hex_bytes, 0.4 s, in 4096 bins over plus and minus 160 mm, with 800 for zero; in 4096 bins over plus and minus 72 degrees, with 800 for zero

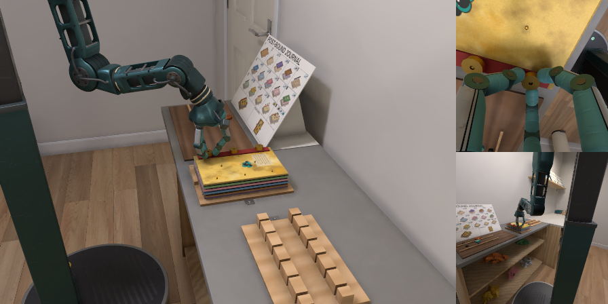R -57 555 988, -1 100 0, -100 -1 -3, 21, tips 0 -20 151, 15 9 151, -17 10 152. Base. Camera 630, 0 49 87, 100 0 0

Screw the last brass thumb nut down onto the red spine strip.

7FD7FA7FE7FC80662ACDC8007D08028288198067D081F7FD800800800
